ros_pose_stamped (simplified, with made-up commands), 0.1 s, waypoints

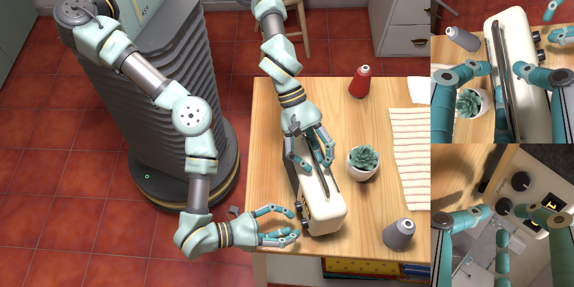R 656 -395 62, 79 56 -26, 21 16 97, 35, tips 0 -26 146, 22 12 147, -22 12 147. L 670 -263 177, 55 -45 -70, -66 -75 -4, 31, tips 0 23 147, 20 -12 147, -20 -12 147. Camera 723 -705 965, -32 43 -84, 90 42 -12
right_pose: {position: {x: 0.6555, y: -0.3945, z: 0.0623}, orientation: {x: 0.360, y: 0.708, z: 0.539, w: 0.280}}
right_gripper: {position: 0.0349}
right_thumb: {thumb_x: 0.0000, thumb_y: -0.0258, thumb_z: 0.1463}
right_index: {index_x: 0.0219, index_y: 0.0125, index_z: 0.1469}
right_middle: {middle_x: -0.0219, middle_y: 0.0125, middle_z: 0.1469}
left_pose: {position: {x: 0.6705, y: -0.2632, z: 0.1770}, orientation: {x: 0.861, y: -0.334, z: 0.366, w: 0.117}}
left_gripper: {position: 0.0310}
left_thumb: {thumb_x: 0.0000, thumb_y: 0.0234, thumb_z: 0.1466}
left_index: {index_x: 0.0203, index_y: -0.0117, index_z: 0.1466}
left_middle: {middle_x: -0.0202, middle_y: -0.0122, middle_z: 0.1467}

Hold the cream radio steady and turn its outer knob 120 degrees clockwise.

right_pose: {position: {x: 0.6549, y: -0.3948, z: 0.0617}, orientation: {x: 0.363, y: 0.709, z: 0.537, w: 0.278}}
right_gripper: {position: 0.0344}
right_index: {index_x: 0.0223, index_y: 0.0126, index_z: 0.1470}
right_middle: {middle_x: -0.0223, middle_y: 0.0126, middle_z: 0.1470}
left_pose: {position: {x: 0.6696, y: -0.2631, z: 0.1767}, orientation: {x: 0.861, y: -0.334, z: 0.365, w: 0.117}}
left_gripper: {position: 0.0312}
left_thumb: {thumb_x: 0.0000, thumb_y: 0.0232, thumb_z: 0.1466}
left_index: {index_x: 0.0206, index_y: -0.0122, index_z: 0.1462}
left_middle: {middle_x: -0.0211, middle_y: -0.0122, middle_z: 0.1468}
